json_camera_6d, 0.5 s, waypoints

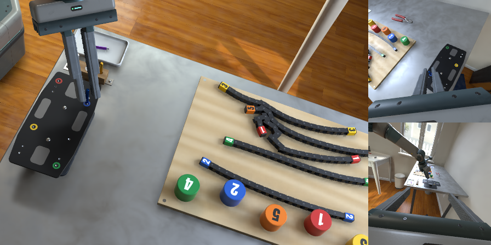R -569 -329 796, 80 58 18, -35 68 -65, 128. L -167 -53 904, 8 89 44, -90 25 -36, 15. Camera 839, 19 -52 -83
{"right": {"position": [-0.569, -0.329, 0.796], "rotation": [0.496, -0.453, -0.741, -0.349, 0.677, -0.648], "gripper": 0.128}, "left": {"position": [-0.167, -0.053, 0.904], "rotation": [0.430, 0.367, -0.825, -0.899, 0.254, -0.356], "gripper": 0.015}}

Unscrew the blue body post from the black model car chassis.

{"right": {"position": [-0.569, -0.329, 0.796], "rotation": [0.496, -0.454, -0.740, -0.349, 0.676, -0.649], "gripper": 0.128}, "left": {"position": [-0.167, -0.053, 0.905], "rotation": [-0.050, 0.368, -0.928, -0.963, -0.264, -0.053], "gripper": 0.015}}
